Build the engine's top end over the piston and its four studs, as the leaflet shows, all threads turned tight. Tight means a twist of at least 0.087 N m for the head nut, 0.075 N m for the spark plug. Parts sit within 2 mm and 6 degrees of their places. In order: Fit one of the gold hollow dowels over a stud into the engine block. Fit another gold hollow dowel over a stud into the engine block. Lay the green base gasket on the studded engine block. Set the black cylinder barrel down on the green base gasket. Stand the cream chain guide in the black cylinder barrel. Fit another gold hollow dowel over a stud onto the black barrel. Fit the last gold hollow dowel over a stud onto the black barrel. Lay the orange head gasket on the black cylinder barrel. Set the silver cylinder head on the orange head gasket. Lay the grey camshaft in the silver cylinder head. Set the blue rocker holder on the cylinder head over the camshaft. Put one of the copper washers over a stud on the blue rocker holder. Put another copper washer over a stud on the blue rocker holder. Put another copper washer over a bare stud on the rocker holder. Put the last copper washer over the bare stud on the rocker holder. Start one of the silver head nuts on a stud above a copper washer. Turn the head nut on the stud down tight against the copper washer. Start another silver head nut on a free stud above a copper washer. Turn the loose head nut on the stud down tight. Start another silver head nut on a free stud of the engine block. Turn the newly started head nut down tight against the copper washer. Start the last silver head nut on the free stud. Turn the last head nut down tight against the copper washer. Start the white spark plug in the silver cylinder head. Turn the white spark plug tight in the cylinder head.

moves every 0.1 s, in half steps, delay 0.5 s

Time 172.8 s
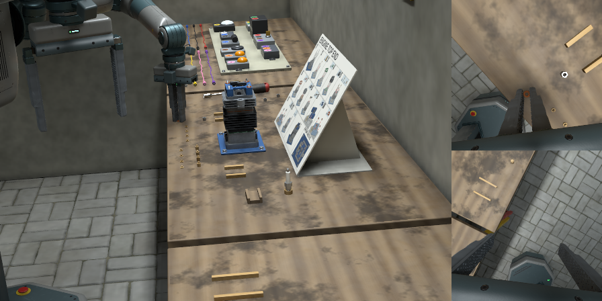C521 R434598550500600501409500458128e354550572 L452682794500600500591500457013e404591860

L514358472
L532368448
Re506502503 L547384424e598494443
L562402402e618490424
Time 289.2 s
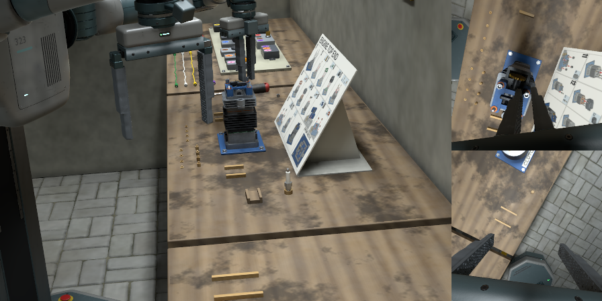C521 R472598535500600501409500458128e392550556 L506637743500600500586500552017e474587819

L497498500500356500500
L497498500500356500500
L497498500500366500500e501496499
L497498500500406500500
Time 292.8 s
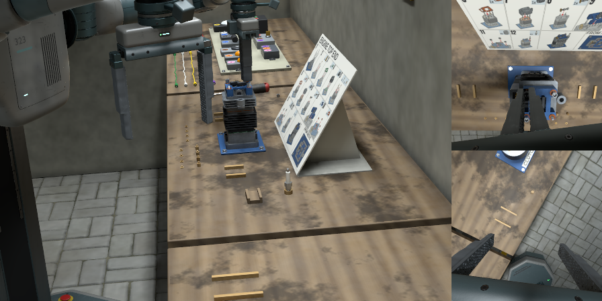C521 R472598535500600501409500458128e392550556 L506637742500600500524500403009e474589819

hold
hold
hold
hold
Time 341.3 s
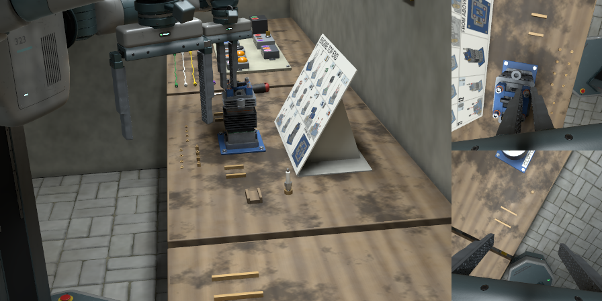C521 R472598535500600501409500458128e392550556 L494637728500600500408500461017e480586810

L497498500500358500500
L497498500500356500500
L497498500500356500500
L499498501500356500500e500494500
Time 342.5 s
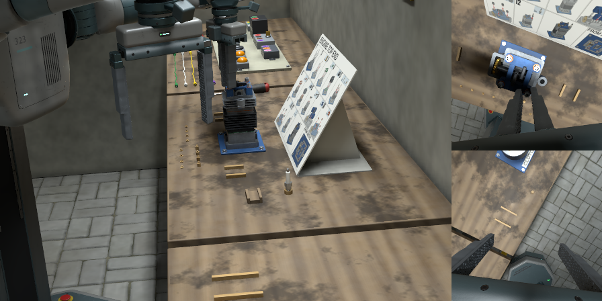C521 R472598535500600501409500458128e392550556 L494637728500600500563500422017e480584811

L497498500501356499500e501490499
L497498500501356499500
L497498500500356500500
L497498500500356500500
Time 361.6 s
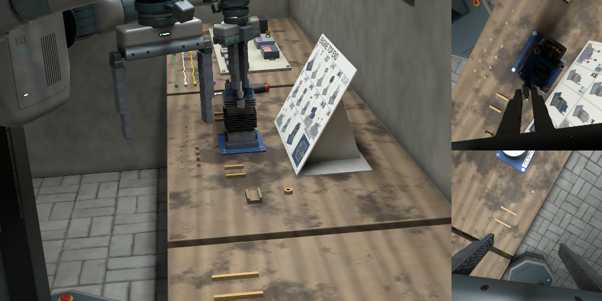C521 R472598535500600501409500458128e392550556 L501636722500600500571500570018e483580804

L499498499500358500500
L497498500500356500500e501490496
L497498500500358500500
L497498500500390500500
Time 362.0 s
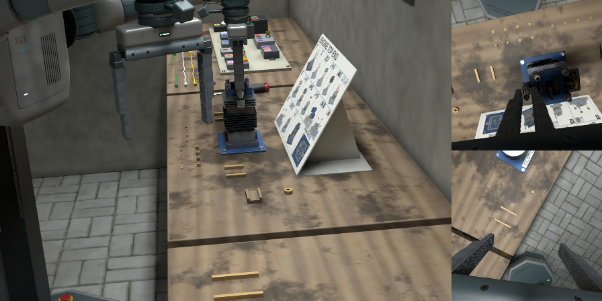C521 R472598535500600501409500458128e392549556 L501636722500600500486500599018e483579805

L499498501500434500483
hold
hold
hold
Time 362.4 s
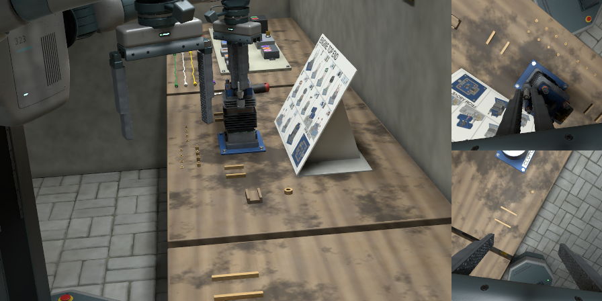C521 R472598535500600501409500458128e392549556 L501636722500600500418500557018e483578805

L497498500500502500500
L497498500500534500500
L497498500500578500500
L497498500500616500500
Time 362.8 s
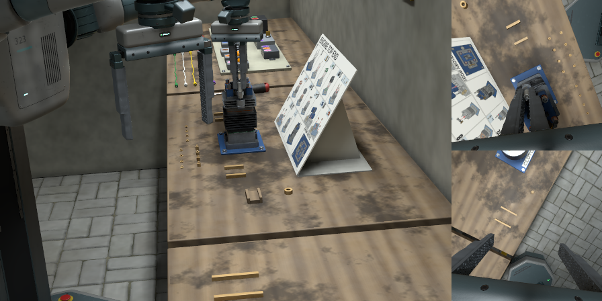C521 R472598535500600501409500458128e392549556 L502636722500600500402500521010e483577805

L497498500500634500500e504508496
L497498500500640500500
L497498500500642500500
L497498500500644500500e503504497
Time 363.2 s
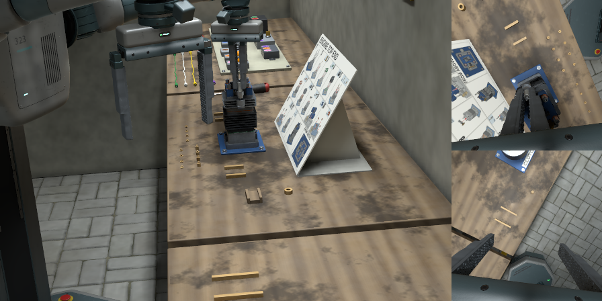C521 R472598535500600501409500458128e392549556 L502636722500600500403500525010e483577805

L497498500500644500500
L497498500500644500500
L497498500500644500500
L497498500500644500500e503504497
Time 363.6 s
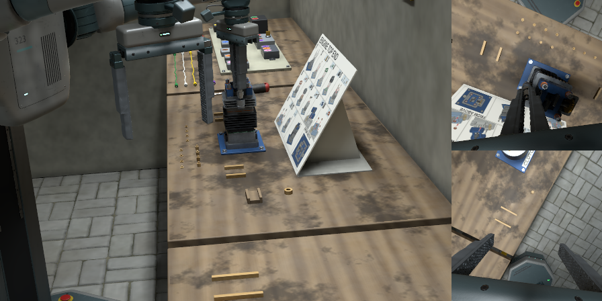C521 R472598535500600501409500458128e392549556 L502636722500600500443500582010e483578805

L497498500499642499500
L497498500500642500500
L497498500500642500500
L497498500500644500500
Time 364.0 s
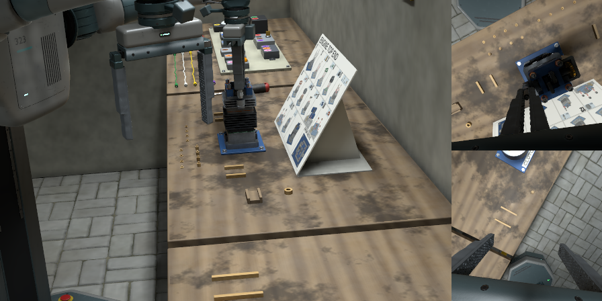C521 R472598535500600501409500458128e392550556 L502636722500600500532500595010e483579804

L497498500500644500500e503506497
L497498500500644500500
L497498500500644500500
L497498500500642500500
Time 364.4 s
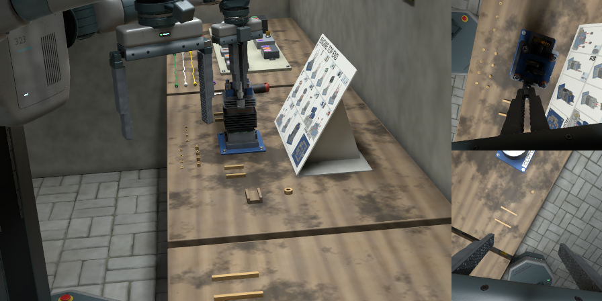C521 R472598535500600501409500458128e392550556 L501636722500600500591500541010e484580804

L497498500500642500500e503508497
L497498500500644500500
L497498500500644500500
L497498500500644500500e501502499
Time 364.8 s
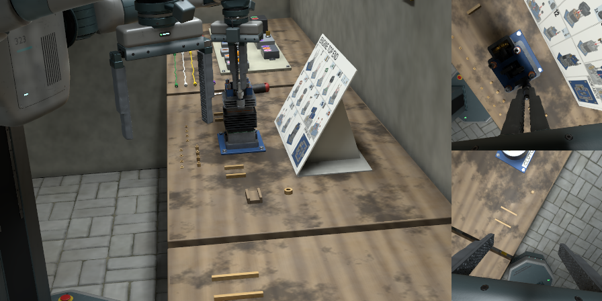C521 R472598535500600501409500458128e392549556 L501636722500600500592500461010e484581804

L497498500500642500500
L497498500500642500500
L497498500500644500500
L497498500500644500500
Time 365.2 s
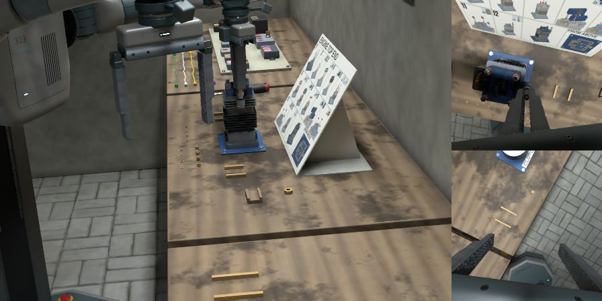C521 R472598535500600501409500458128e392549556 L501636722500600500534500406010e484583804

L497498500500622500500
L497498500500578500500e501498499
L497498500500538500500
hold
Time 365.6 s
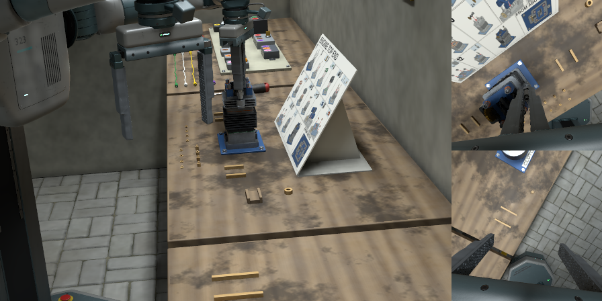C521 R472598535500600501409500458128e392550556 L501636722500600500463500407010e484583804

hold
hold
L497498500500500500510
L497498500500500500508
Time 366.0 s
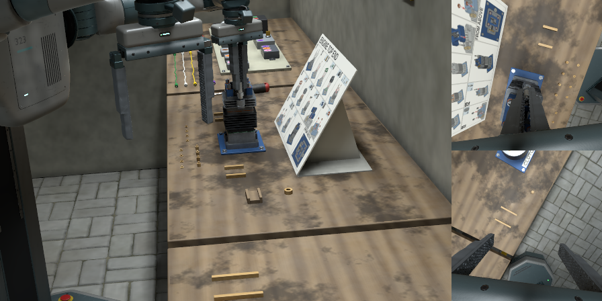C521 R472598535500600501409500458128e392550556 L501636722500600500410500456010e484585804

hold
hold
L499498501500494500500
L499498501500458500500
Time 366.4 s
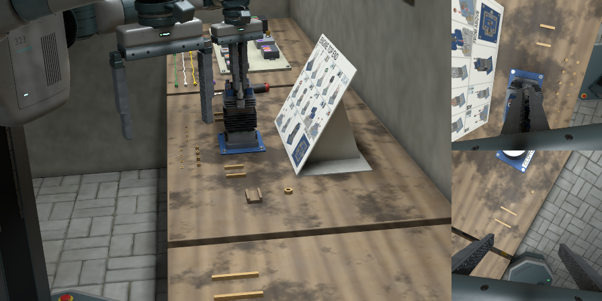C521 R472598535500600501409500458128e392550556 L501636722500600500409500459010e484584804

L499498501500414500500
L497498500500378500500
L497498500500364500500
L497498500500358500500e501496499
L497498500500358500500
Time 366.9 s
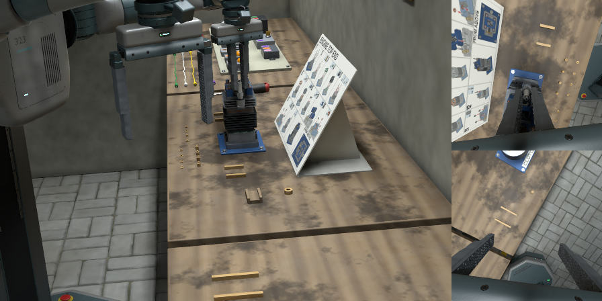C521 R472598535500600501409500458128e392550556 L501636722500600500409500458018e484584804

L499496501500356500500
L499498501500356500500e500492500
L499498501500356500500
L497498500500356500500
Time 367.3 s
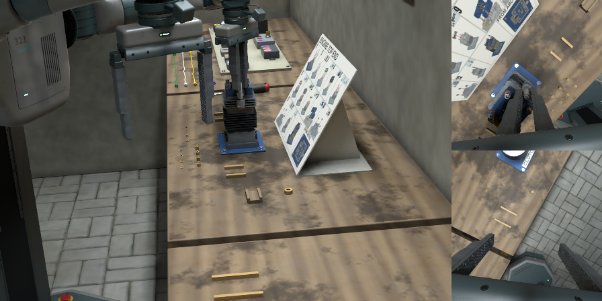C521 R472598535500600501409500458128e392550556 L501636722500600500447500415018e484584804

L497496500500358500500
L497498500500358500500e501496499
L497498500500358500500
L497498500500356500500
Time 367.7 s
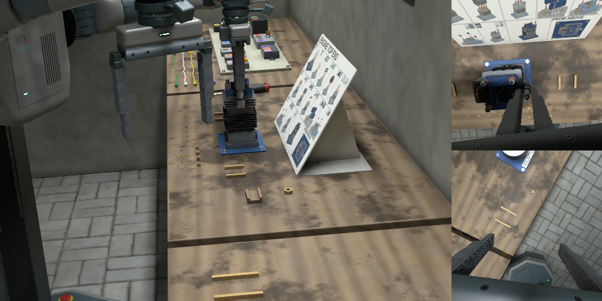C521 R472598535500600501409500458128e392549556 L501636722500600500526500404018e484583804

L497498500500356500500e500492500
L497498500500356500500
L499498501500356500500
L497498500500358500500
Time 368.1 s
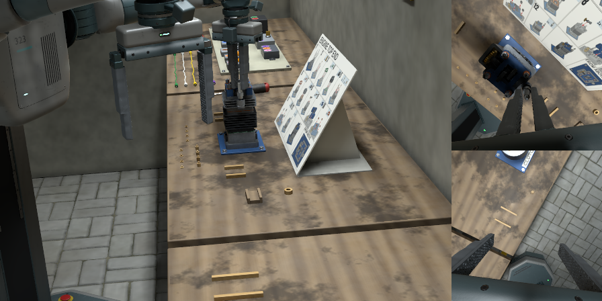C521 R472598535500600501409500458128e392549556 L501636722500600500584500445018e484582804

L499498501500358500500e501494496
L497498500501358499500
L499496501501356499500
L497496500501356499500e503492494
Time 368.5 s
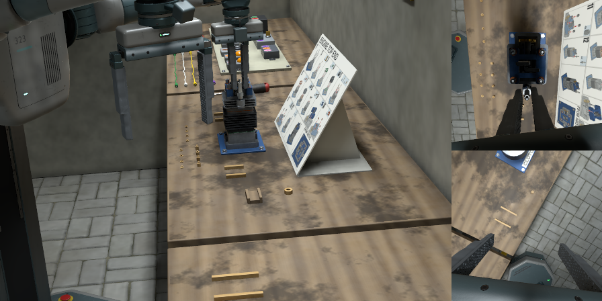C521 R472598535500600501409500458128e392549556 L501636722500600500597500524018e484581804

L497498500500356500500
L497498500500356500500
L499498501500356500500e501492496
L500498500500358500500
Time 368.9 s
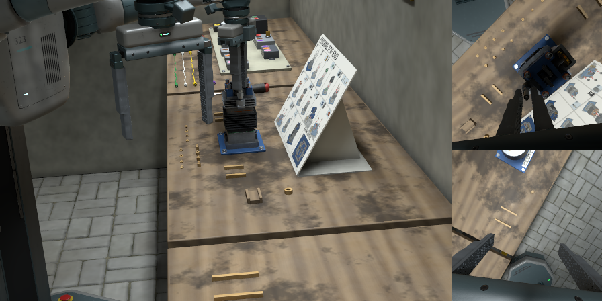C521 R472598535500600501409500458128e392549556 L501636722499600500539500592018e483580804

L499498499500358500500
L497498500500386500500
L497498500500430500483
hold
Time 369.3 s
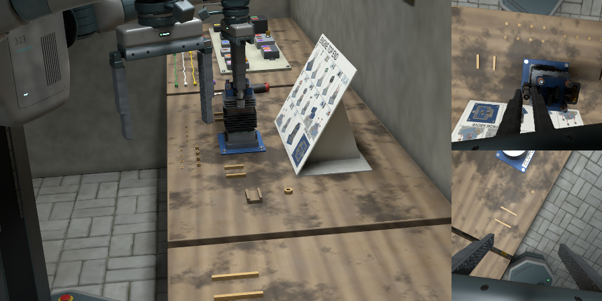C521 R472598535500600501409500458128e392549556 L501636722500600500458500591018e483579804

hold
hold
hold
L497498500500528500500e503496494
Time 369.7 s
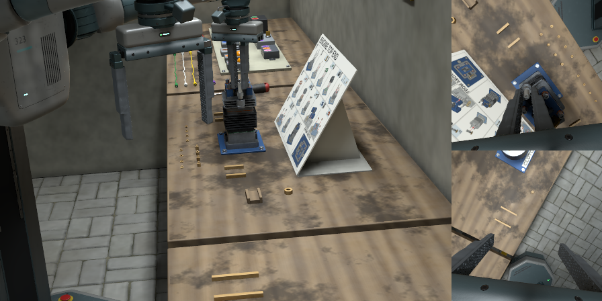C521 R472598535500600501409500458128e392549556 L501636722500600500406500534018e483578805

L497498500500572500500
L497498500500612500500
L497498500500634500500
L497498500500640500500e504508496
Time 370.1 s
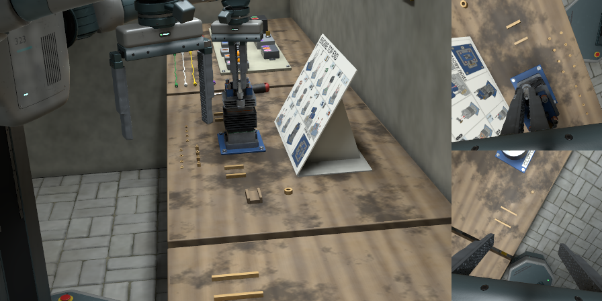C521 R472598535500600501409500458128e392549556 L501636722500600500402500521010e483578805

L497498500499642499500
L497498500499644499500
L497498500500644500500e503504497
L497498500500644500500
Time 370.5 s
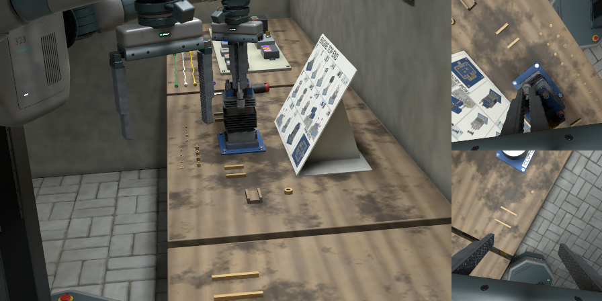C521 R472598535500600501409500458128e392550556 L501636722500600500414500551010e483577805

L497498500500644500500
L497498500500644500500
L497498500500642500500e503506497
L497498500500642500500
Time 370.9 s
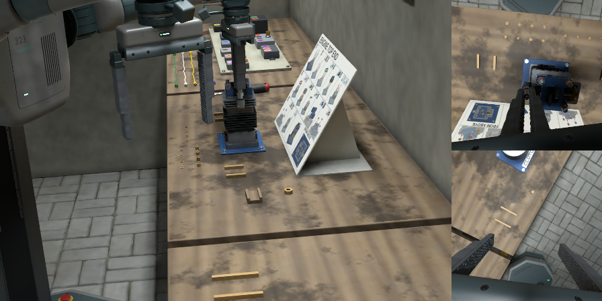C521 R472598535500600501409500458128e392549556 L502636722500600500478500598010e483579804

L497498500500642500500
L497498500500644500500
L497498500500644500500e503506497
L497498500500644500500
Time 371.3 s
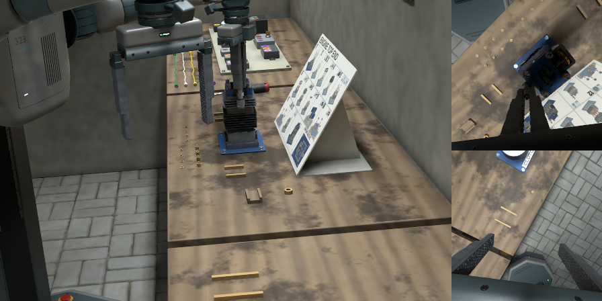C521 R472598535500600501409500458128e392550556 L502636722500600500557500582010e484580804

L497498500500644500500
L497498500500642500500
L497498500500642500500e503508497
L497498500500642500500
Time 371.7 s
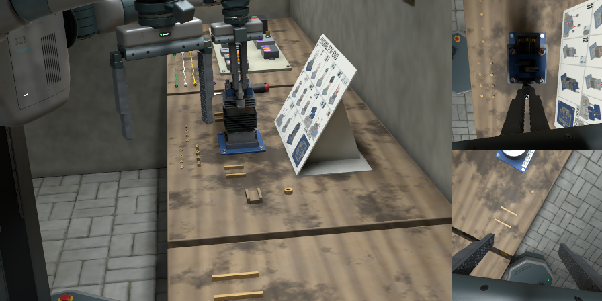C521 R472598535500600501409500458128e392550556 L501636722500600500599500514010e484581804

L497498500500644500500
L497498500500644500500e501502499
L497498500500644500500
L497498500500644500500
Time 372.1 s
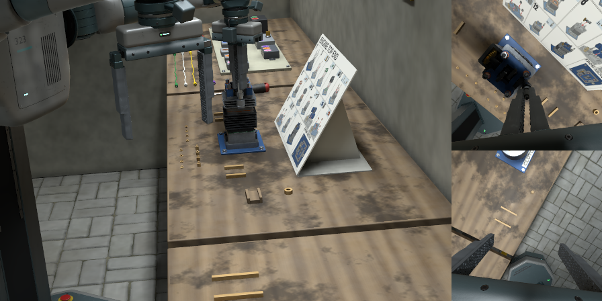C521 R472598535500600501409500458128e392549556 L501636722500600500577500437010e484582804

L497498500500644500500
L497498500500642500500
L497498500500626500500e504504493
L497498500500584500500
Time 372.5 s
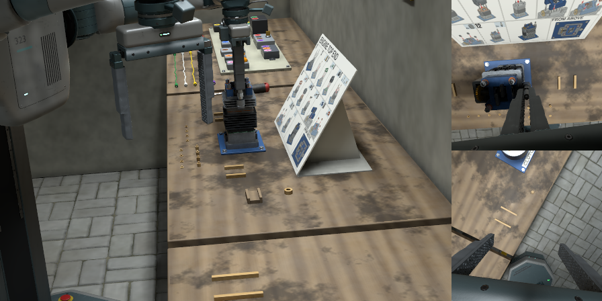C521 R472598535500600501409500458128e392549556 L501636722500600500516500401010e484583804

hold
hold
hold
hold
